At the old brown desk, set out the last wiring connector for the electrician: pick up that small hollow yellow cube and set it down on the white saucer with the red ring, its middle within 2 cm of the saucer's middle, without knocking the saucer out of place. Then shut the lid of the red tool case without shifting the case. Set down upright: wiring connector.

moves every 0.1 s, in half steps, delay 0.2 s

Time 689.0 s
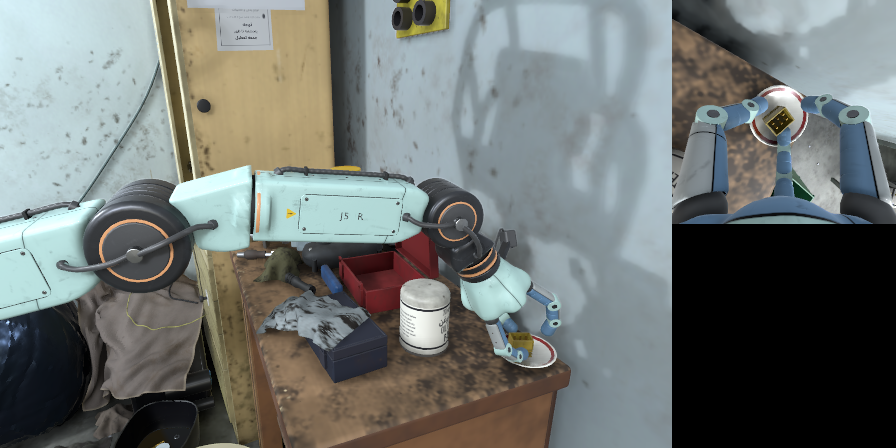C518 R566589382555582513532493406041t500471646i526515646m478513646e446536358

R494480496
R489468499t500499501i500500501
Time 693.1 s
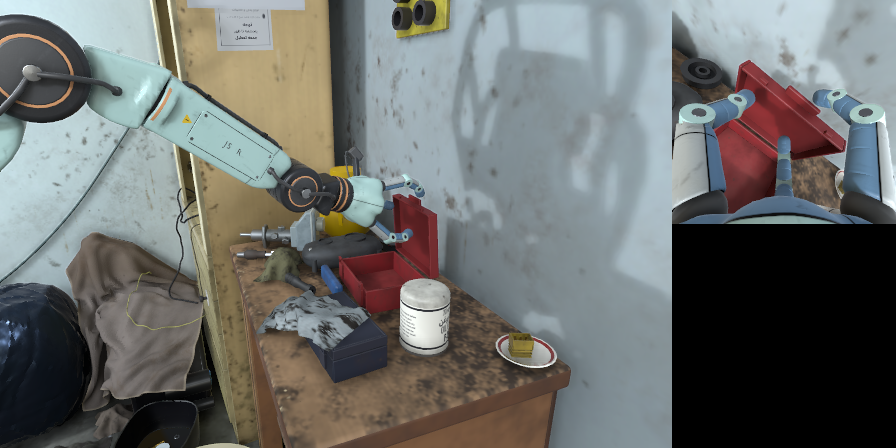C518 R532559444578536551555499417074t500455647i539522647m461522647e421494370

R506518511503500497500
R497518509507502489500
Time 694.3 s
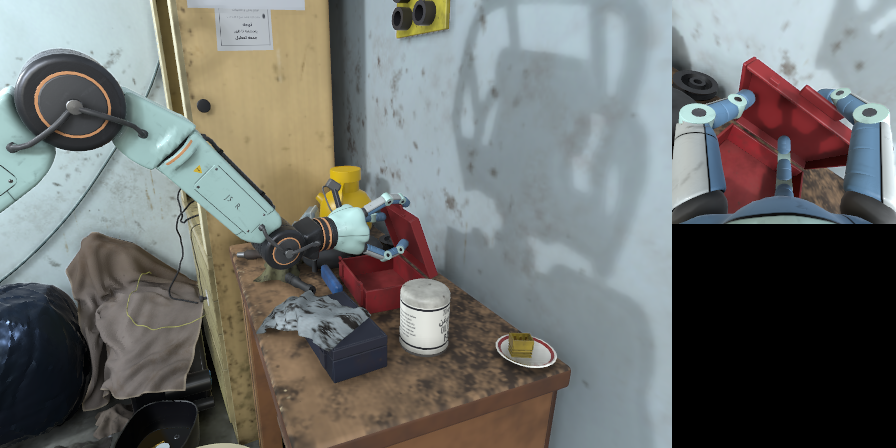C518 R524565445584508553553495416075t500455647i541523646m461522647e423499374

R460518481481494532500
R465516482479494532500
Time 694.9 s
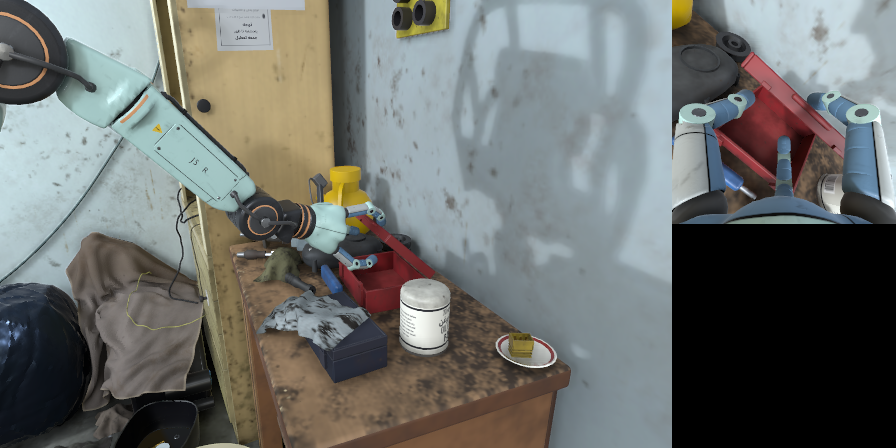C518 R511570439573545552559497419068t500455647i533518645m461522647e414486366

R477508489481494532500
R480510490481494532500
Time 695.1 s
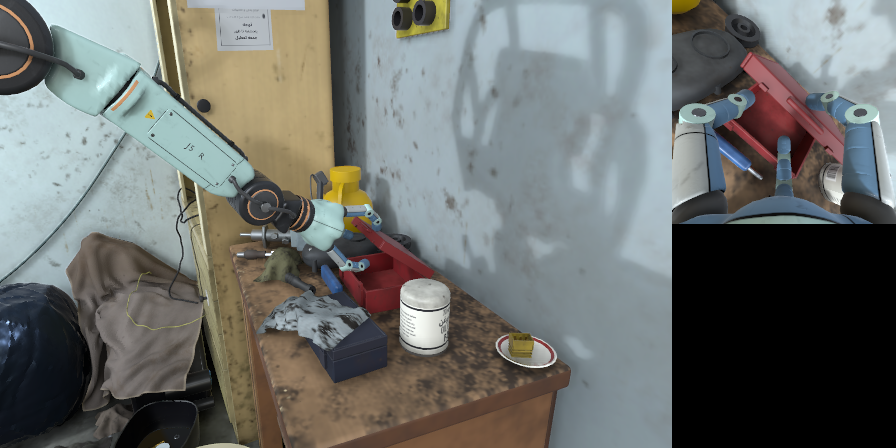C518 R509572438566557550561499421068t500455647i532517645m461522647e412484365

R480512492481494532500
R482512491481494532500
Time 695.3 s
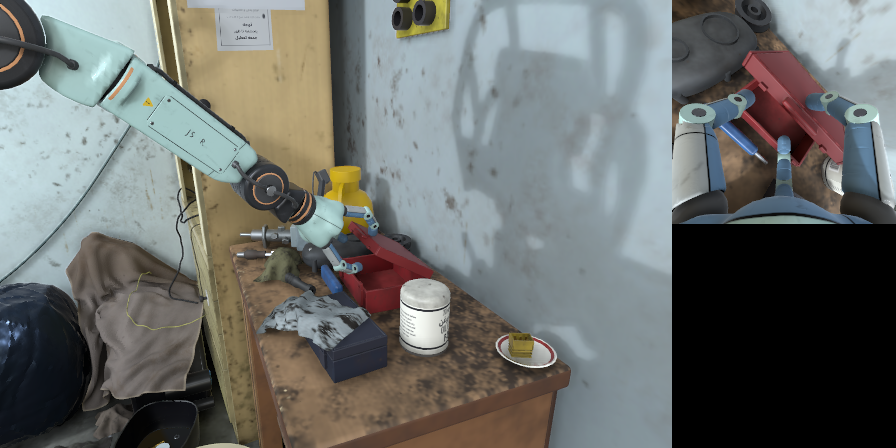C518 R506573437558567546563500422068t500455647i532517645m461522647e412484364

R484512490481496532500
R485514492481496532500
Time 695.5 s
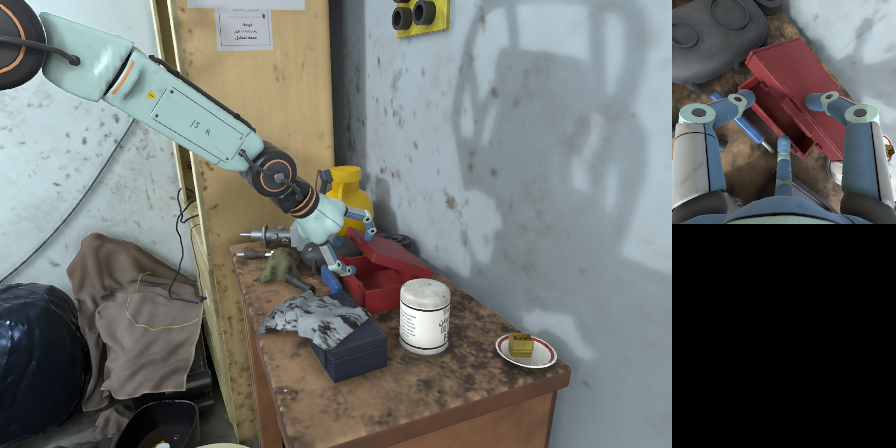C518 R504574436548577543564502424068t500455647i532518645m461522647e413484365

R488516496481496532500
R492518496480494530500
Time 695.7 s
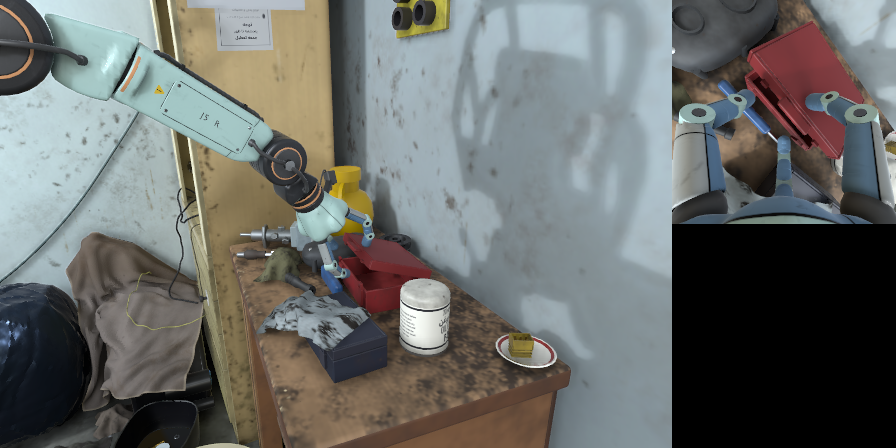C518 R502576434538585537565504424068t500455647i532518645m461522647e414486366

R495516497482494529500
R495516497483496526500
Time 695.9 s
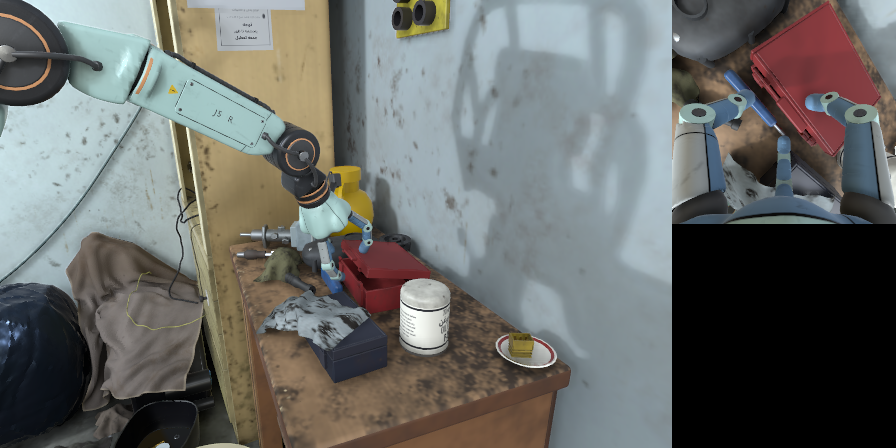C518 R501578434528591532566506425067t500455647i531518645m461522647e417490368

R497514499486498521500
R500512500492498513500
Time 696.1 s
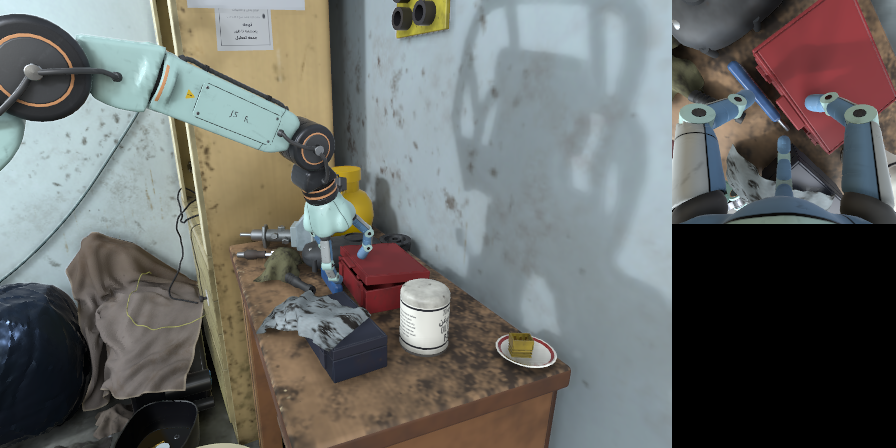C518 R500580433518595526567508426067t500455647i530517645m461522647e420494371

R500510500496500508500
R497510499497500505500
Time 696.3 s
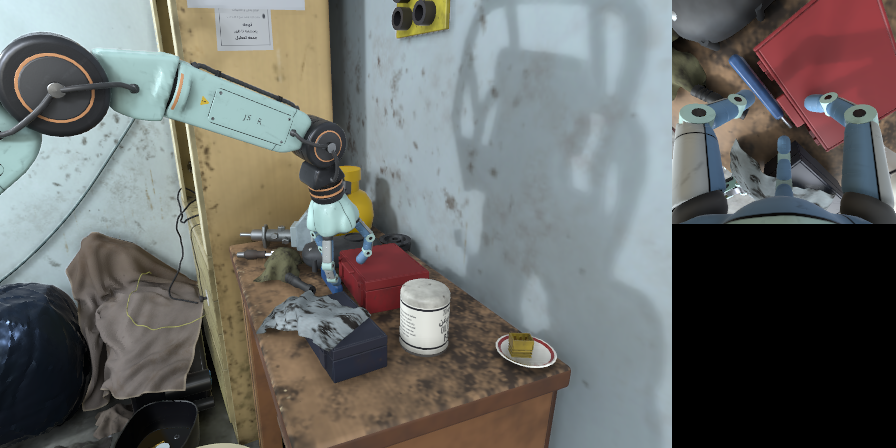C518 R500580433513596523567509426067t500455647i530517644m461522647e422497373

R498510501
hold
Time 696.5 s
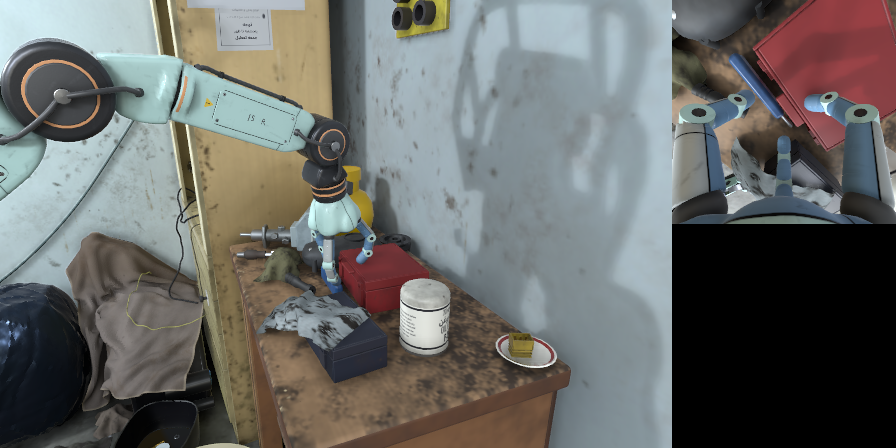C518 R500580433512597522566509426067t500455647i531517644m461522647e423498373

hold
R498502501
R497490499
R495468497503500497500
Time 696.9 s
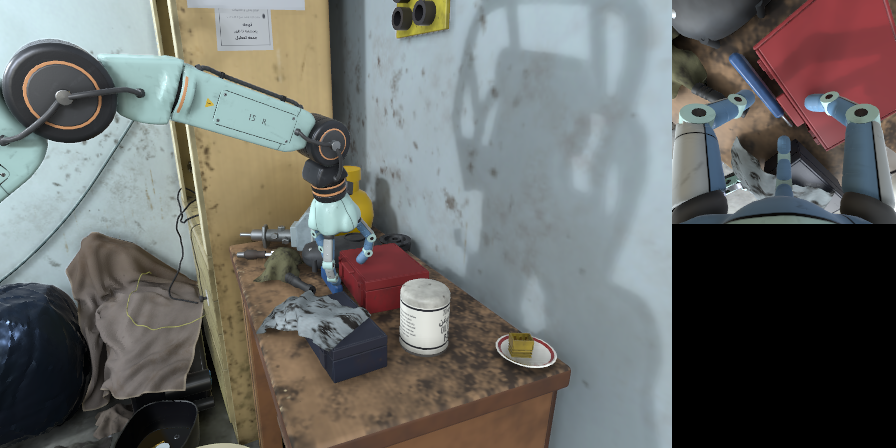C518 R500580433512597522566509426067t500455647i531517644m461522647e423498373

R490446495507500489500
R482432489513502481500
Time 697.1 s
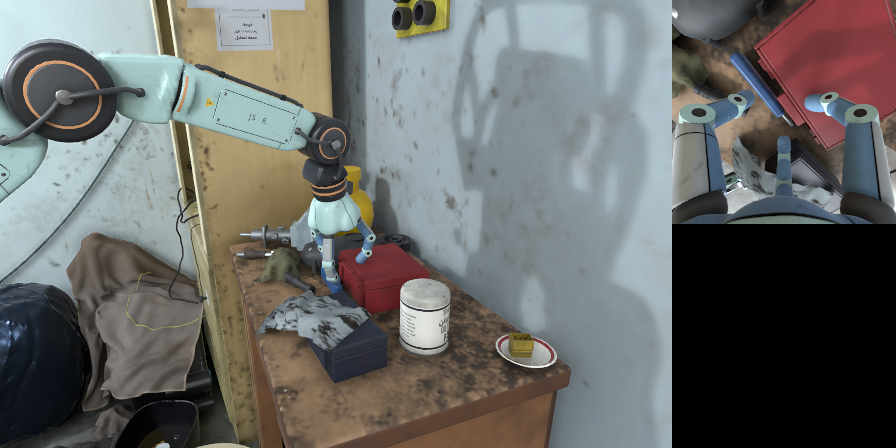C518 R500579433511597522566509426066t500455647i529517645m461522647e422496372

R479430486517504475500
R476432485518506473500
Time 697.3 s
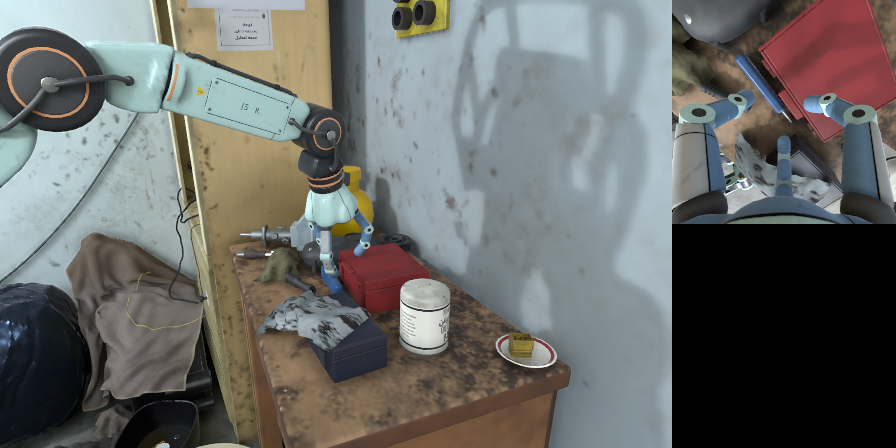C518 R499572432517595525567508426066t500455647i529517645m461522647e417489369

R476438485517506474500
R479444486513504477500
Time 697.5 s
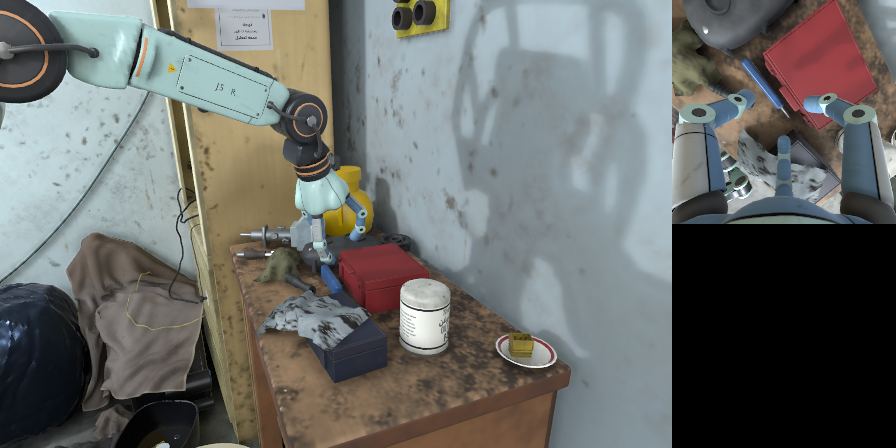C518 R496564431527591531566506425066t500455647i529517645m461522647e409481363

R481448487511502482500
R487464492506502487500
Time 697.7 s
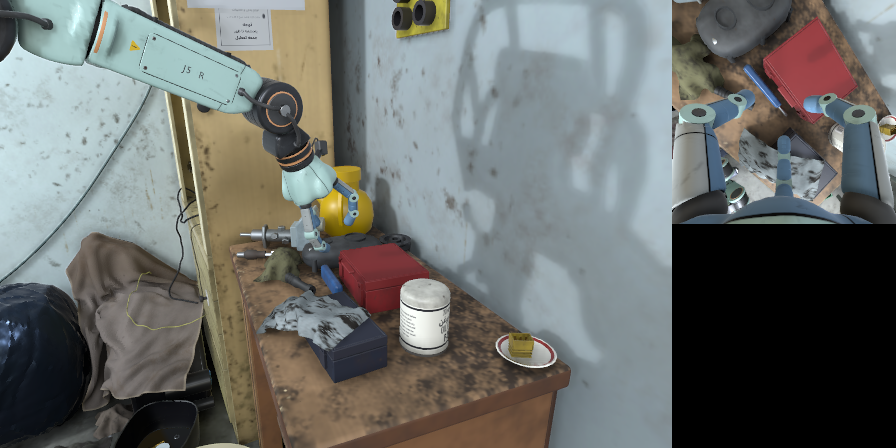C518 R494558429536586536565504424066t500455647i529517645m461522647e403476358

R492476494504502492500
hold
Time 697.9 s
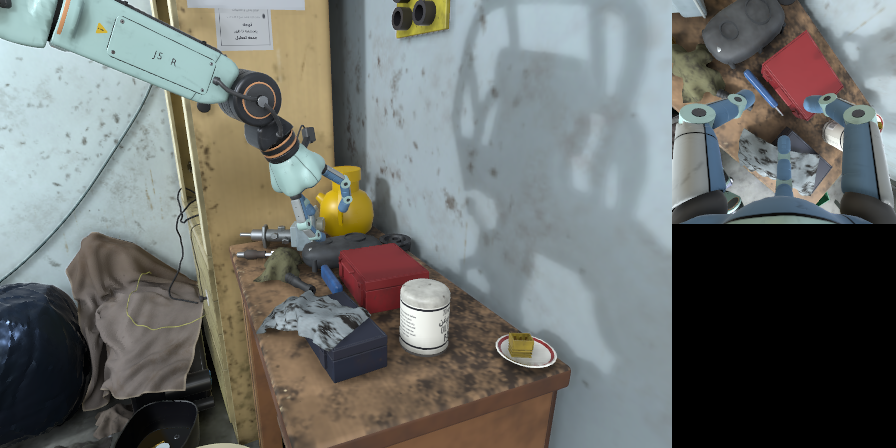C518 R492552428542582539565503424066t500455647i529517645m461522647e399473355

hold
hold
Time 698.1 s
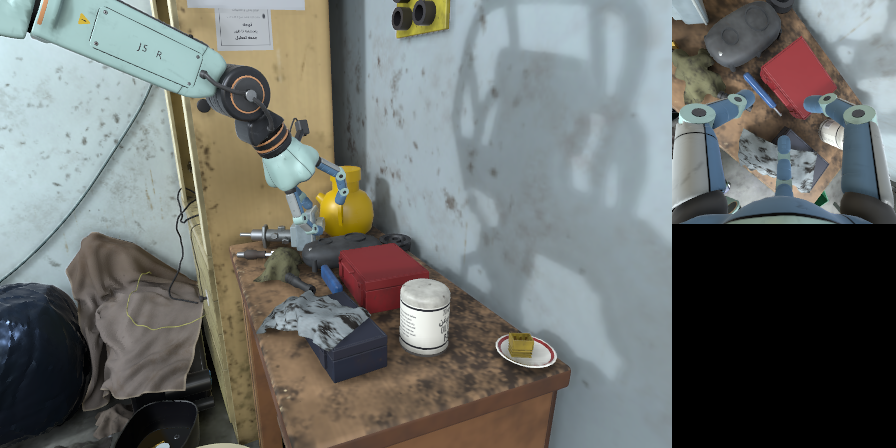C518 R491550428544581539564502424066t500455647i529517645m461522647e398472355

R500500500
hold
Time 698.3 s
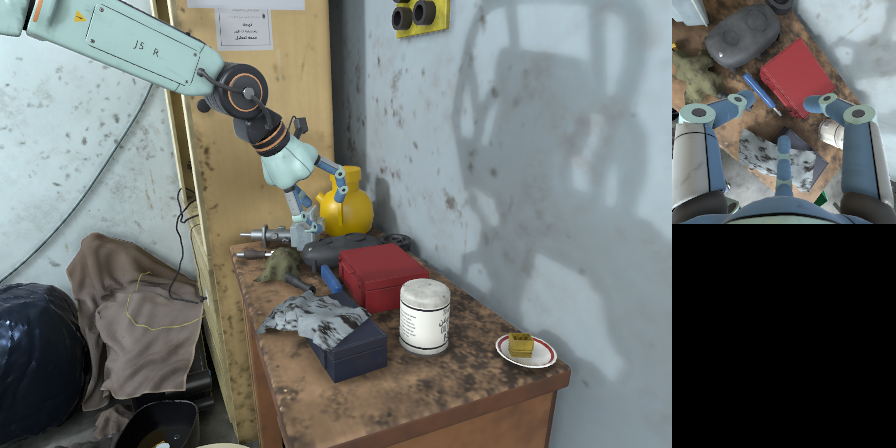C518 R492550428544581539564502424066t500455647i529517645m461522647e398472355

hold
hold
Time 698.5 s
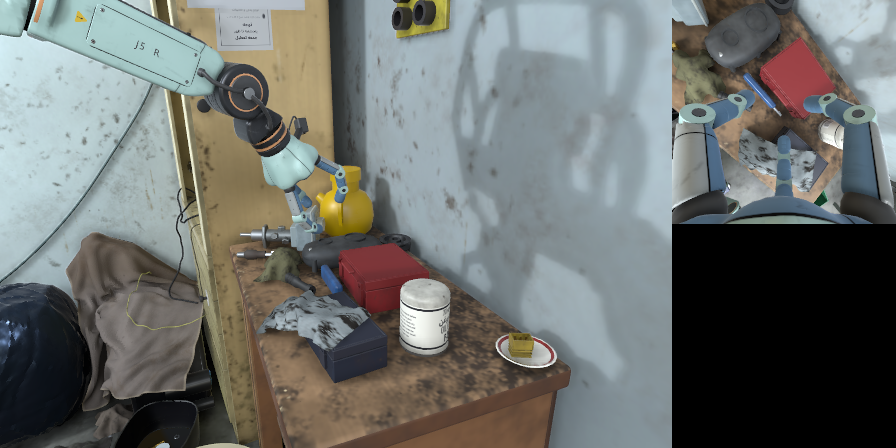C518 R491550428544581539564502424066t500455647i529517645m461522647e398472355

hold
hold
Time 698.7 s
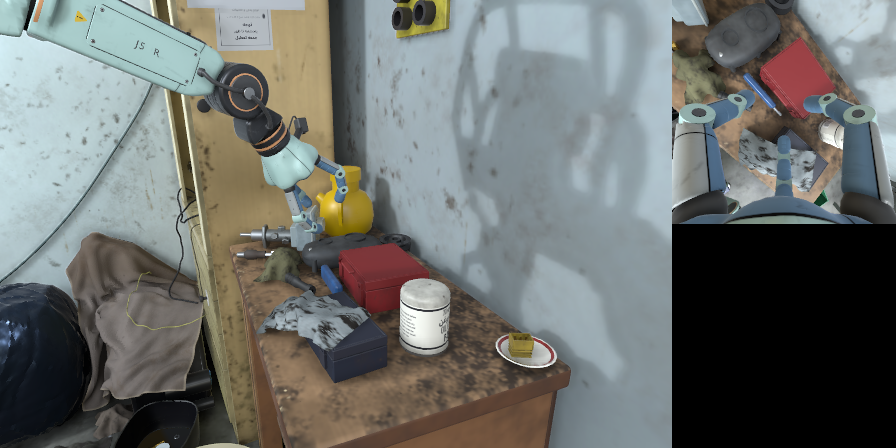C518 R491550428544581539564502424066t500455647i529517645m461522647e398472355

hold
hold
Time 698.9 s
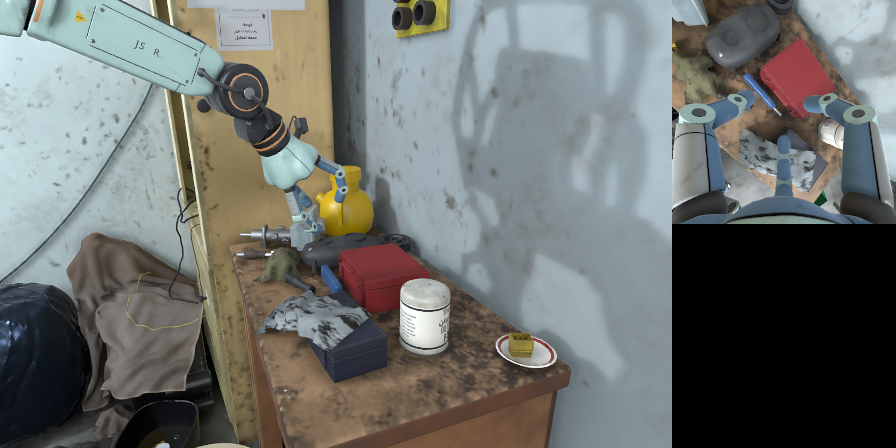C518 R492550428544581539564502424066t500455647i529517645m461522647e398472355

hold
hold
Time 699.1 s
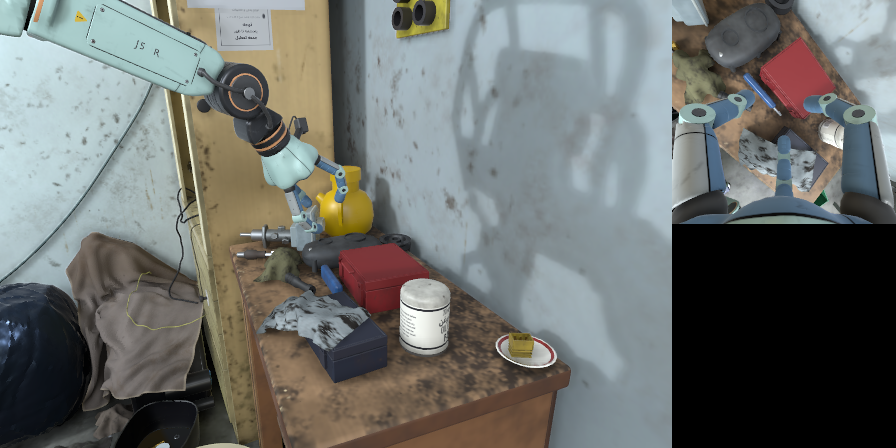C518 R492550428544581539564502424066t500455647i529517645m461522647e398472355

done
